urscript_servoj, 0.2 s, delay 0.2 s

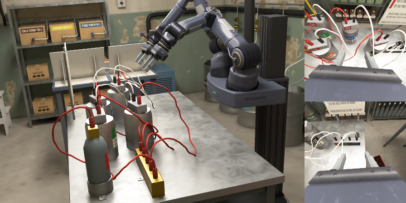R joints -13 25 -47 108 76 29 -106, 544 -348 1048, 69 16 -71, 22 -97 0, 59. L joints -74 79 -104 114 -86 -52 127, 537 141 1109, 70 4 -71, 5 -100 0, 60. Torso joints 581. Base. Camera 655 1707 1447, -8 -95 -31, -99 11 -7
servoj([-0.2334, 0.4372, -0.8153, 1.8839, 1.3306, 0.5136, -1.8566]) # right
rq_move(117) # right
servoj([-1.2952, 1.3802, -1.8080, 1.9968, -1.4940, -0.9098, 2.2088]) # left
rq_move(115) # left
set_torso([0.581])
set_base([0.000, 0.000, 0.0000])

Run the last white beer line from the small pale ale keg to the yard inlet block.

halt
